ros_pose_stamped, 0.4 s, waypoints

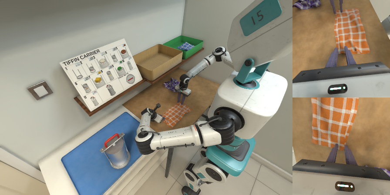R 451 -158 14, 0 0 -100, 100 1 0, 29. L 457 94 19, 0 -65 -76, -100 0 0, 29. Base. Camera 30 641 900, 54 -49 -69, -70 -71 -5
right_pose: {position: {x: 0.4508, y: -0.1579, z: 0.0143}, orientation: {x: 0.705, y: 0.709, z: 0.002, w: 0.002}}
right_gripper: {position: 0.0286}
left_pose: {position: {x: 0.4572, y: 0.0940, z: 0.0189}, orientation: {x: 0.665, y: -0.662, z: 0.244, w: 0.243}}
left_gripper: {position: 0.0285}
base: {forward: 0.0000, left: 0.0000, turn_left: 0.000}

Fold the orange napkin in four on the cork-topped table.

right_pose: {position: {x: 0.4581, y: -0.1572, z: 0.0144}, orientation: {x: 0.704, y: 0.710, z: 0.002, w: 0.002}}
right_gripper: {position: 0.0426}
left_pose: {position: {x: 0.4646, y: 0.0935, z: 0.0191}, orientation: {x: 0.665, y: -0.662, z: 0.244, w: 0.242}}
left_gripper: {position: 0.0425}
